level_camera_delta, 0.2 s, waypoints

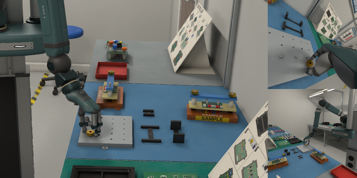R -114 648 1289, 5 100 -4, 77 -6 -64, 21, tips 15 22 124, 15 72 125, 6 43 74. Base. Camera 679, 1 36 93, 100 -4 0

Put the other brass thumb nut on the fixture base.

R500500500500500499492t500505500i500495500m500500500
